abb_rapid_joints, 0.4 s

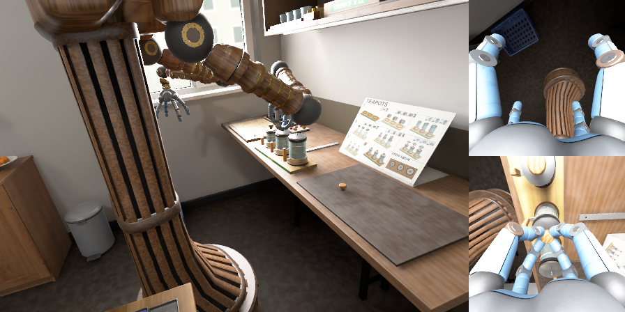R joints 15 52 -69 94 51 -108 128, 641 57 168, 0 0 -100, 46 -89 0, 20, tips 0 -19 177, 20 0 177, 0 20 177, -19 0 178. L joints 8 68 92 121 -69 -100 56, 267 688 209, 0 0 -100, 100 7 0, 195, tips 0 110 179, 110 0 179, 0 -110 179, -110 0 179. Torso joints 393. Base. Camera -200 -908 570, 45 80 -39, 84 -52 -12
T_ROB_R: MoveAbsJ [14.6,52.0,-69.2,93.7,50.9,-108.4,127.8], vmax, fine, tool0;
T_ROB_R: g_MoveTo 19.7;
T_ROB_R: Set_thumb [0.0,-19.5,176.9];
T_ROB_R: Set_index [20.1,0.0,177.1];
T_ROB_R: Set_middle [0.4,19.8,177.5];
T_ROB_R: Set_ring [-19.2,0.1,177.6];
T_ROB_L: MoveAbsJ [7.9,67.7,92.3,121.5,-69.3,-99.5,56.3], vmax, fine, tool0;
T_ROB_L: g_MoveTo 195.4;
T_ROB_L: Set_thumb [0.0,109.7,178.8];
T_ROB_L: Set_index [109.8,0.0,178.8];
T_ROB_L: Set_middle [0.0,-109.8,178.8];
T_ROB_L: Set_ring [-109.8,0.0,178.8];
Set_torso [392.6];
Set_base [0.0,0.0,0.0];

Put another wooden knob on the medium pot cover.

T_ROB_R: MoveAbsJ [15.4,54.1,-71.8,93.8,53.3,-106.9,141.0], vmax, fine, tool0;
T_ROB_R: g_MoveTo 21.4;
T_ROB_R: Set_thumb [0.0,-20.5,176.9];
T_ROB_R: Set_index [21.5,-0.1,177.2];
T_ROB_R: Set_middle [0.5,21.0,177.6];
T_ROB_R: Set_ring [-20.4,0.1,177.8];
T_ROB_L: MoveAbsJ [7.9,67.8,92.2,121.5,-69.5,-99.6,56.2], vmax, fine, tool0;
Set_torso [391.1];
Set_base [0.0,0.1,0.0];
